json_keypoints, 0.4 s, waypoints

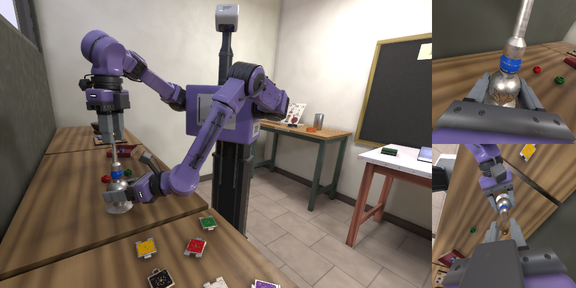R 585 -72 213, 0 0 -100, 97 23 0, 28. L 587 -77 54, 30 -92 -26, -95 -31 0, 59. Base. Camera 913 399 343, -86 -43 -26, -46 89 4
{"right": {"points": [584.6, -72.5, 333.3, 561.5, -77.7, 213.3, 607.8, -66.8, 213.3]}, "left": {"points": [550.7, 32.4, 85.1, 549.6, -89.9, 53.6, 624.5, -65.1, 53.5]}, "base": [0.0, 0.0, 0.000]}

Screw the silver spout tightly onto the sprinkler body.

{"right": {"points": [584.5, -72.2, 333.4, 575.9, -94.4, 213.4, 592.6, -49.9, 213.4]}, "left": {"points": [550.4, 32.6, 85.8, 554.0, -88.2, 54.4, 619.5, -66.6, 54.3]}}
